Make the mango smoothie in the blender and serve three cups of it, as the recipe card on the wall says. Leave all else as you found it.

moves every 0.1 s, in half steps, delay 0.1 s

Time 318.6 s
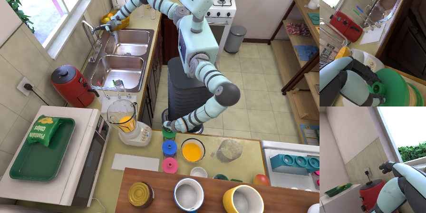C559 R390688518513519403408465481080t513469589i518610590m503610591e468654572 L501743356496600493587500451016t511484604i519455605m506456604e559637345

hold
hold
Lt502489499i500504499m499503499
L505512494t501500500i500500501m500501500
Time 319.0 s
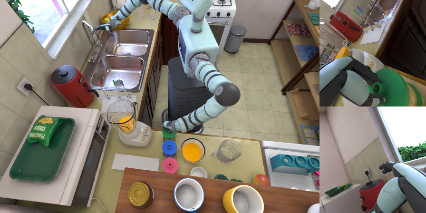C559 R390688518513519403408465481080t513469589i518610590m503610591e468654572 L501743356496600493587500451016t511484604i519456605m506456604e559637345

L505510494t500501500i500499500m500499500
L504506495t500501500i500498500m501498500
L504500495t500501500i500496500m500497500
L504490495t500502500i500495501m500497500
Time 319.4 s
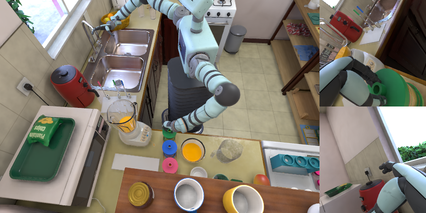C559 R390688518513519403408465481080t513469589i518610590m503610591e468654572 L501743356497600494587500451020t511487605i519455605m506454604e559636345

L504474497t501505499i501487500m500486500
L504458502t502507500i501481500m500480500
L499446506501504503500t502503500i500479498m500483500
L493444510503508504500t501499500i500489500m500492500
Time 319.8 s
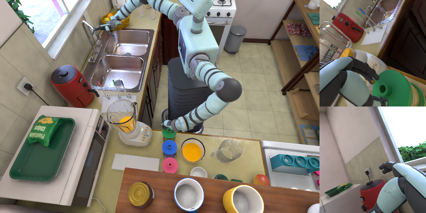C559 R390688517513519403408465481080t513469589i518610590m503610591e468654572 L502737356496600493587500451040t512492604i520440605m506439605e559631348

L480454515506516510500t501496500i500498500
L463466522514524518500t500495500
L450476531517536524500
L441482545520546527500t500498500
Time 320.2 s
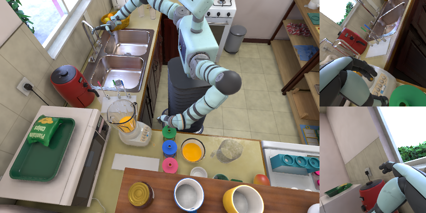C559 R390688518513519403408465481080t513469589i518610590m503610591e468654572 L496728359488599500581509441043t513489604i520434605m506434605e558626352

L440478560520552527500
L443470573519554525500
L448462586515554520500
L453456595509552518500
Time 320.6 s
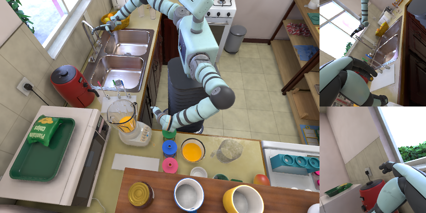C559 R390688517513519403408465481080t513469589i518610590m503610591e468654572 L481722375473593525544535417041t513487604i520434605m506434605e554638344

L453456599503548512500
L451456603498544508500
L448460604496540505500e416602482
L445464602491536500500e385582499
